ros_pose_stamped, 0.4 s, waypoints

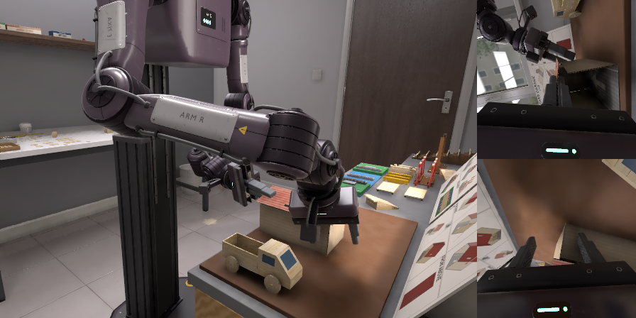R 491 -157 60, 18 53 -83, -97 -3 -23, 70. L 339 -98 99, 91 -42 -6, 7 28 -96, 1. Base. Camera 533 -703 338, -40 88 -24, 91 42 3
right_pose: {position: {x: 0.4906, y: -0.1566, z: 0.0602}, orientation: {x: -0.708, y: 0.643, z: 0.119, w: 0.268}}
right_gripper: {position: 0.0698}
left_pose: {position: {x: 0.3393, y: -0.0981, z: 0.0989}, orientation: {x: -0.300, y: 0.663, z: -0.519, w: 0.448}}
left_gripper: {position: 0.0007}
base: {forward: 0.0000, left: 0.0000, turn_left: 0.000}

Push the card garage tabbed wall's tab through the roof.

right_pose: {position: {x: 0.4909, y: -0.1564, z: 0.0600}, orientation: {x: -0.707, y: 0.643, z: 0.119, w: 0.268}}
left_pose: {position: {x: 0.3389, y: -0.0968, z: 0.0925}, orientation: {x: -0.259, y: 0.693, z: -0.475, w: 0.476}}
left_gripper: {position: 0.0002}
base: {forward: -0.0001, left: 0.0001, turn_left: 0.000}
